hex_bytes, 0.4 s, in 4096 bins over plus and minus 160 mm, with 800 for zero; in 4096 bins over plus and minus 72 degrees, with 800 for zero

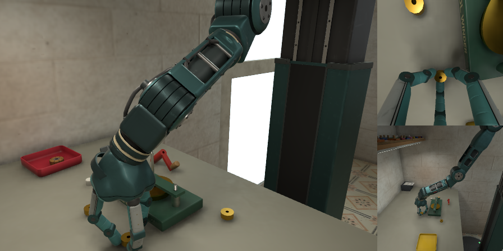R -102 325 393, 0 100 0, 100 0 2, 20, tips 0 -18 152, 16 9 152, -15 9 152. Base. Camera 340, 0 31 95, 100 0 0

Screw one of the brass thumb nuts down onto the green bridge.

81F81A7518008007EAF7A800800800800800800800800800800800800
